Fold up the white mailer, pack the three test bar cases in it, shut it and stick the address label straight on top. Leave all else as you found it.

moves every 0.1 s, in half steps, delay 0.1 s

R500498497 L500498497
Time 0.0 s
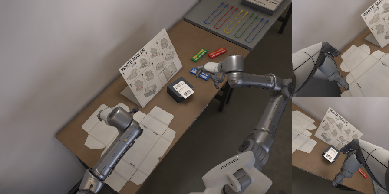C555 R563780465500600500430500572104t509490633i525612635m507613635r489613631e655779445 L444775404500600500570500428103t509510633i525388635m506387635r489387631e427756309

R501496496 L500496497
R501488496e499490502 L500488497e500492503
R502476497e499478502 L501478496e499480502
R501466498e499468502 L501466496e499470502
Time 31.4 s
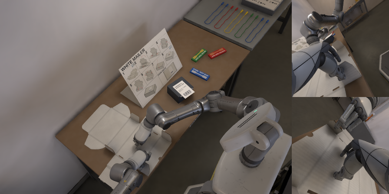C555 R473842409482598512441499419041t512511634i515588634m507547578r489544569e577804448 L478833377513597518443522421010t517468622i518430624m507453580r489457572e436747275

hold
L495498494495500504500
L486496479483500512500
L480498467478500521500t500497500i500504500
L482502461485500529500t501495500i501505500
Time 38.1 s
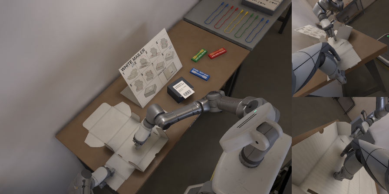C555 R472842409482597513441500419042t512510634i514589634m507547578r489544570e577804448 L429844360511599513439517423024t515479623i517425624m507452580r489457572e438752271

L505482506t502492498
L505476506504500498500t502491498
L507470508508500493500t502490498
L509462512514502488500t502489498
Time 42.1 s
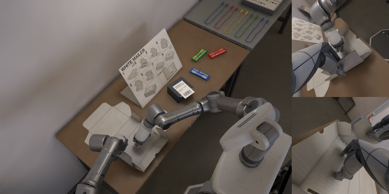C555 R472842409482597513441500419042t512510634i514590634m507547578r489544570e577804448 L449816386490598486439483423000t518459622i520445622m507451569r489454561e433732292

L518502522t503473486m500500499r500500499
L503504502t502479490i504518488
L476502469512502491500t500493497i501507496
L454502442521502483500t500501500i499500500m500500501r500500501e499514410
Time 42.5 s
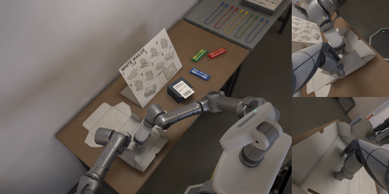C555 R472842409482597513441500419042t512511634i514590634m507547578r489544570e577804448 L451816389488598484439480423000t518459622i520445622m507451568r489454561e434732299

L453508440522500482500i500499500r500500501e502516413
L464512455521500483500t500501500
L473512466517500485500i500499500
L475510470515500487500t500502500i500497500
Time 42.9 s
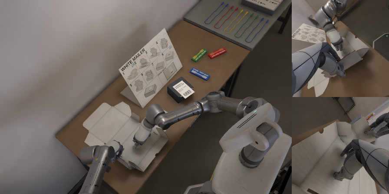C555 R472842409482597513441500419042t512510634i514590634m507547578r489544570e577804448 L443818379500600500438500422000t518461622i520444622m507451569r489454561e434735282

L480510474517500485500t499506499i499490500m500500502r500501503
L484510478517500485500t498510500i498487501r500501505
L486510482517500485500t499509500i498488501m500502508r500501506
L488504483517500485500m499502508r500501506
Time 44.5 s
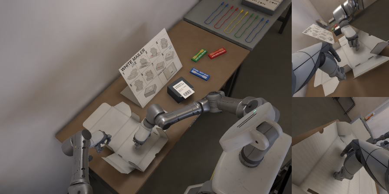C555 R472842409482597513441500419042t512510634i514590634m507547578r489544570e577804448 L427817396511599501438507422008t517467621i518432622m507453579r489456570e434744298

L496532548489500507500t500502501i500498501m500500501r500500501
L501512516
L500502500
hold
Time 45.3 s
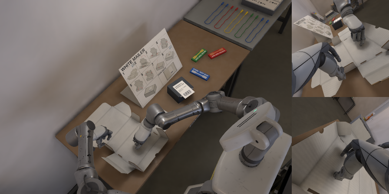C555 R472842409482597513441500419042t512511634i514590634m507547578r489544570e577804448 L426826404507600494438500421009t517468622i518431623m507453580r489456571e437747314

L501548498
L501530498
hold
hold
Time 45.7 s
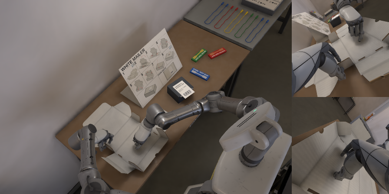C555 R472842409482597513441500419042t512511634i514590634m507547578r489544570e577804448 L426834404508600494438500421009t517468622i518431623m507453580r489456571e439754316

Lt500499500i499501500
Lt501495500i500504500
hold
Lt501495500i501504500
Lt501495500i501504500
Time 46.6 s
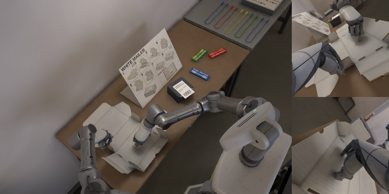C555 R472842409482597513441500419042t512511634i514590634m507547578r489544570e577804448 L425834404507600494438500421000t518458622i519438623m507453580r489456571e439754316

Lt500499500i500504500
Lt501495498i501505498
Lt502485492i503515491m500500497r500500497
Lt503475486i505522484
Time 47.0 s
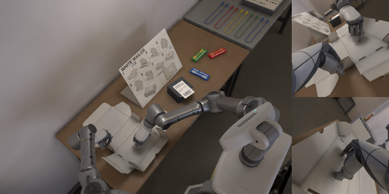C555 R472842409482597513441500419042t512511634i514590634m507547578r489544570e577804448 L425834404507600494438500421000t519456622i519441624m507453580r489456571e439754316

Lt503474485i505524482m500500496r500500497
L503496500502500501500t503473485m500500497r500500497
L510492500504500505500t503473485i505524483m500500497r500500497
L518488496507500511500t503473485m500500497r500500497e489480471
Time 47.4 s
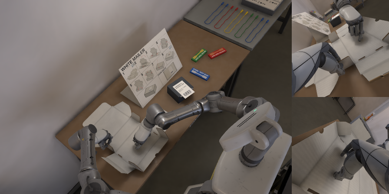C555 R472842409482597513441500419042t512511633i514590634m507547578r489544570e577804448 L425834404506600495438500421000t519455622i520441623m507453575r489456567e439754315

L526484490512500514500t503473485m500500497r500499497e484474455
L529484482515502517500t503473485m500500497r500499497e485478445
L534486476516502518500t503473485m500500497r500499497e487476439
L539490472518500519500t503473484m500500497
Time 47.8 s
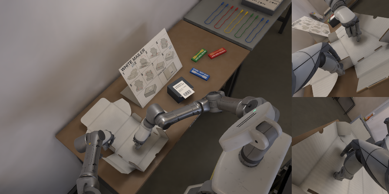C555 R472842409482598513441499419042t512510633i515590634m507547578r489544570e577804448 L429831401494600503438499421000t519455622i519442623m507453571r489455563e436748306

L543496470518500522500t503473484m500499498r500499498
L545502469518502522500t503473484m500499498
L546510470520502520500t503473485m500499499r499498499
L546518473520502520500t503473485
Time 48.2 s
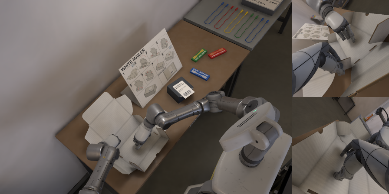C555 R473842409482598512441499419042t512510633i515590634m507547578r489544570e577804448 L436829396477596516439499421000t519455622i519441623m507452568r489454560e434742292

L545526474520502520500t503473485
L540532478520502520500t503473485
L530534481516502518500t503473485
L523530487512502514500t503473485
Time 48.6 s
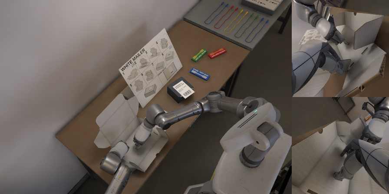C555 R473842409482598512441499419042t512510634i515590634m507547578r489544570e577804448 L443833391462588529439500421000t519455622i519441623m507452568r488453560e438757278

L512522494507502508500t503473485
Lt503473485
Lt503473485
L502510504t503473485
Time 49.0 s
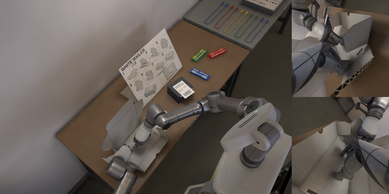C555 R473842409482598512441499419042t512510634i515590634m507547578r489544570e577804448 L445835390457584533438500421000t519455621i519441623m507452568r488453560e442766272

R504520501 Lt503473485
R504498501 Lt503473486
R506474502t500501500i501501499 Lt503473486
R511448499503500502500t500507500i501493499m500500499r500500499 Lt503473485
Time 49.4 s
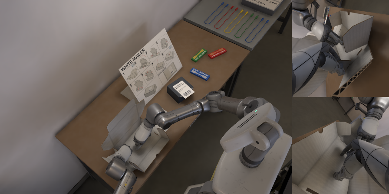C555 R473841409483598512441500419044t512509634i516592635m507547578r489544570e577804448 L445835390458584533438500421000t519455622i519442623m507452568r488453560e442766272

R522432494505502506500t500515499i501485498m500500497r500500497 Lt503473485
R529432495507502508500t500498498i500502498m500500502r500500501 L502504497t503473485
R531438496505502506500t500497495i500504495 Lt503473485
R539448502505502506500t500497492i499503492 Lt503473485
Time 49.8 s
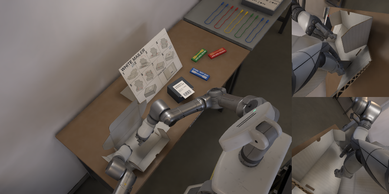C555 R477827409478596516440500420034t513516633i517585632m507547578r489544570e579801451 L445835390458584534438500422000t519455622i519442623m507452568r488453560e442766272

R546456506505502509500t502505491i500494492 Lt503473485
R555466510505502509500t502509493i500491495 Lt503473485
R561476512505502506500t502509496i501490498e555500510 Lt503473485
R563484516505500506500t501507499i501494500e564500509 Lt503473485
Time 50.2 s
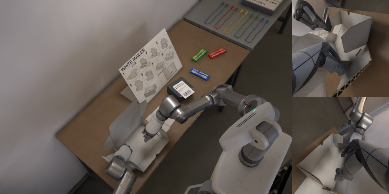C555 R487818411472594520439499421027t515521623i517580624m507547580r489544571e587800455 L445835390458584534438500422000t519455622i519441623m507452568r488453560e442766272

R564492522507500508500i501495500 Lt503473485
R561502529507502508500t500503500i500497500 Lt503473485
R554514532505502506500t500504500 Lt503473485
R526530528t500500499i501494498m500500499 Lt503473485
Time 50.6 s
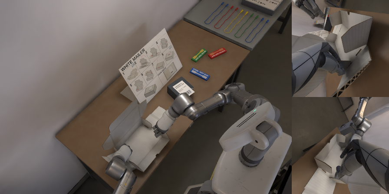C555 R500817416467591525438499421018t516526622i517573624m507547580r489544571e603800457 L445835390458584534438500422000t519455622i519441623m507452568r488453560e442766272

R498544519t500505498i502490496m500500497r500500497 Lt503473485
R485548513t500500501i500500501m499500500r500500501 Lt503473485
R484542511t500505500i500499501m500499500r500500499 Lt503473485
R491524505t500500501i499506502m500500502r500500502 Lt503473485
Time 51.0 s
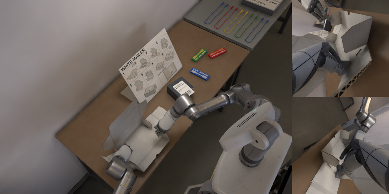C555 R500826420467591525438499421013t516529622i518568623m506547579r489544570e610800455 L445835390458584534438500422000t519455622i519441623m507452568r488453560e442766272

R499506502502500501500 Lt503473485
Lt503473485
Rt500502500i500498500 Lt503473485
R501500498t501505500i500495500 Lt503473485
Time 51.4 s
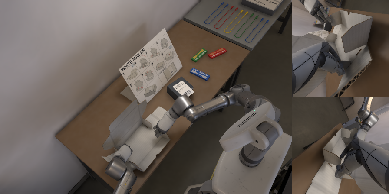C555 R499828421466591526438499421014t516530622i518572623m507547580r489544572e610801455 L445835390458584534438500422000t519455622i519441623m507452568r488453560e442766272

Lt503473485
Rt501505500i501495500 Lt503473485
Rt501505500i501495500 Lt503473485
Rt501505500i501495500 Lt503473485
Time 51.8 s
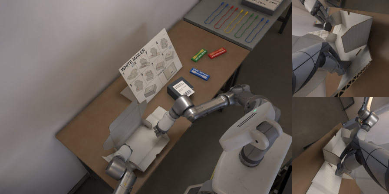C555 R499828421466591526438499421005t517535622i519567624m507547580r489544572e610801455 L445835390458584534438500422000t519455622i519441623m507452568r488453560e442766272

Rt501504500i500495500 Lt503473485
Rt501505500i500495500 Lt503473485
Rt501504500i500495500 Lt503473485
Rt501505500i501495500 Lt503473485
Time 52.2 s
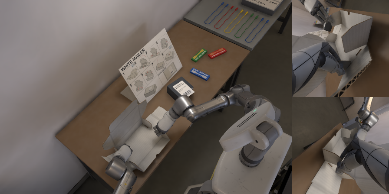C555 R499828421466591526438499421000t518541622i519561624m507547580r489544572e610801455 L445835390458584534438500422000t519455622i519441623m507452568r488453560e442766272

Rt500502500i500497500 Lt503473485
R496500505490498503500t500504498i501495497m500500499r500500499 Lt503473485
R491502511482496506500t501509496i502491494m500500496r500500497 Lt503473485
R489502514479496507500t501513494i502488492 Lt503473485
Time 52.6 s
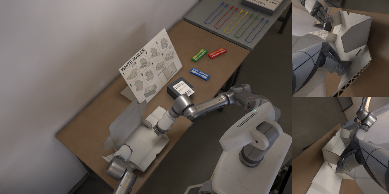C555 R498828421465591521439495421000t518543622i519558624m507547579r489544571e611801455 L445835390458584534438500422000t519455622i519441623m507452568r488453560e442766272

R489502514477496507500t501512495m500500497r500500497e508490509 Lt503473485
R484506518472496506500t501513495m500500497r500500497 Lt503473485
R478510521468496505500t501513495i502488494m500500497r500500497 Lt503473485
R477514523465496503500t501513495m500500497r500500497 Lt503473485
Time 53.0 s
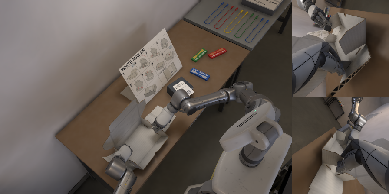C555 R495830424460592503442477422000t519543622i519558623m507547575r489544567e613798457 L445835390458584534438500422000t519455622i519441623m507452568r488453560e442766272

R477518523463498502500t501513495i503487493m500500497r500501497 Lt503473485
R480522520463500499500t501513495m500500497r500501497 Lt503473485
R481522515465500496500t501512495m500500497r500501497 Lt503473485
R485524513471500488500t501512495m500500497r500501497 Lt503473485
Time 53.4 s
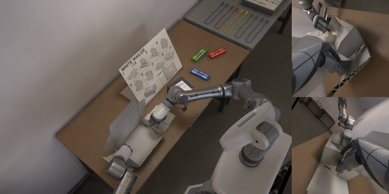C555 R490833428461589478442457430000t519544621i525560625m507547571r489545563e610795460 L445835390458584533438500422000t519455622i519441623m507452568r488453560e442766272

R488524509475500480500 Lt503473485
R492520504478500476500i496485491m500501498r500501499 Lt503473485
R497516500482500474500 Lt503473485
R501512498491500483500 Lt503473485
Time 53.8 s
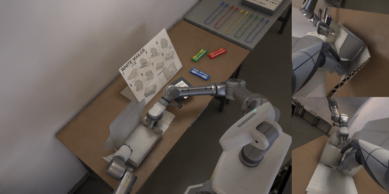C555 R488837429474589462435455439000t519544621i524560625m507548568r489546561e603796460 L445835390458584533438500422000t519455622i519441623m507452568r488453560e442766272

Lt503473485
Lt503473485
Lt503473485
L500500500500500500500t503473485
Rt503511497r500501500 Lt503473485
Lt503473485
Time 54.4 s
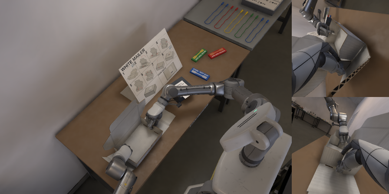C555 R488837429477589461434456439000t519544621i522560625m507548568r489546560e601795461 L445835390458584534438500421000t519455622i519441623m507452568r488453560e442767272

Rt503511496 Lt503473485
Rt503511496i500484490 Lt503477488i505521486
Rt504511496 Lt501490496i502510495
Rt504512496 Lt500501500i500500501
Rt504511496 Li500499500
Rt504511496 Lt500501500
Rt504511496 Li500499499
Rt504511496 Lt500502500i500498500
Rt505511496 Lt499507500i499494500m500501502r500501502
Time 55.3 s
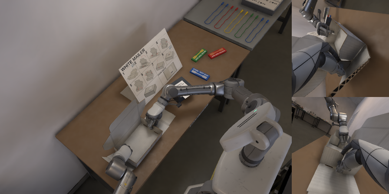C555 R488837429477589461434456439000t519544621i522560625m507548568r489547560e601795461 L445835390458584533438500422000t518457622i519440623m507452568r488453560e442766272

Rt505511497 Lt498512500i498490500m500501506r501503506
Rt505511497 Lt498512500i498489500m499500506r501503507
Rt505511497 Li499494500m499500507r500502507
Rt505511497 Lm500500506r500501505
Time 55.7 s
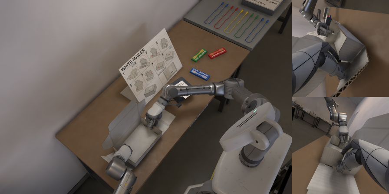C555 R488837429477589461433456440000t519544621i522560625m507548568r489547560e601795461 L445836390458584533438500422010t517468622i518430623m507453573r489456565e442767272

Rt505511497 L501496498t500501500m500500505
R501512496502498501500t505511497 L513474490r500500502
R500514497505498506500t506511496 L526446477
R500516497505500509500t506511496 L528434471496500492500m500500501
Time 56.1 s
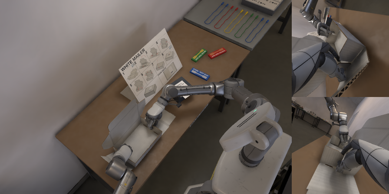C555 R488837429476589462434456439000t519544621i522560625m507548568r489547560e601795461 L446833389458584534438500422014t516471622i518428623m507453579r489457570e442765271

R501516498505500509500t506511496 L522436472492502481500
R501514498504500505500t506510497 L514440475490502474500
Rt506510497 L506446476488502470500
Rt506510497 L494452475485504468500
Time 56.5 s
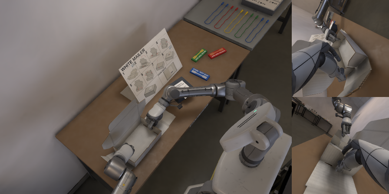C555 R487838430470589466437455437000t519544621i522560625m507548568r489547560e603796460 L451820383468590530438504422014t516471622i518428623m507453580r489457571e438750267

Rt506510497e494506495 L482460471485502468500e489386517
Rt506510497e494506495 L470466467486500469500e498430506
Rt506510497 L464474465486502469500
Rt506510497 L461476465486504466500
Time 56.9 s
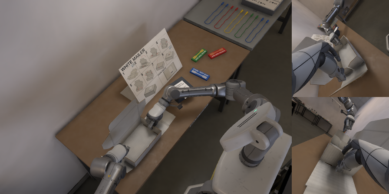C555 R488838430470589466437455437000t519544621i522560625m507548568r489547560e603796460 L448812377489597522438510422014t516471622i518428623m507453580r489457571e437729268

Rt506510497 L463478466486504466500
Rt506510497 L476484476490502477500
Rt506510497 L492492491
Rt506510497
